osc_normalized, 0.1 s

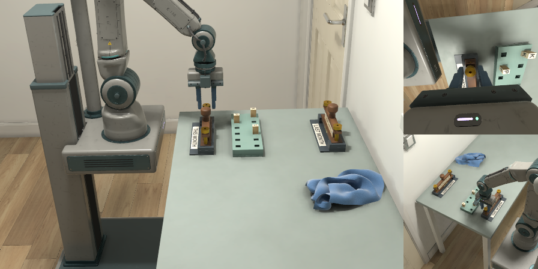R 337 -16 859, 0 0 -100, 100 1 0, 34. Camera 405 -1619 1594, -5 88 -47, 100 3 -4

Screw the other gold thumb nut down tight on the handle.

[0.000, 0.000, 0.000, 0.004, 0.005, 0.362, 0.39]
